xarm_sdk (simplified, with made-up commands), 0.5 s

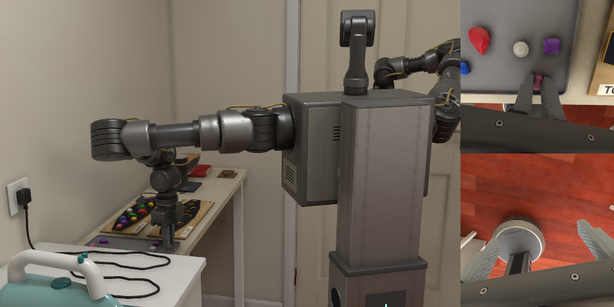R 513 -319 223, 0 0 -100, 0 -100 0, 110. L 269 494 24, 0 0 -100, 80 -60 0, 13. Base. Camera -1220 582 679, 95 -18 -24, -19 -98 -2
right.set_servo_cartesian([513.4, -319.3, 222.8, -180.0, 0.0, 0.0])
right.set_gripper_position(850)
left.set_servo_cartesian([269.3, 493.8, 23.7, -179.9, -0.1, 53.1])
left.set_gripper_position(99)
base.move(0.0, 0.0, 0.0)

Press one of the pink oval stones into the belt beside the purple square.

right.set_servo_cartesian([513.4, -319.6, 222.7, -180.0, 0.0, 0.0])
left.set_servo_cartesian([277.8, 493.1, 58.9, -180.1, -0.1, 43.9])
left.set_gripper_position(0)
base.move(0.1, 0.0, 0.0)
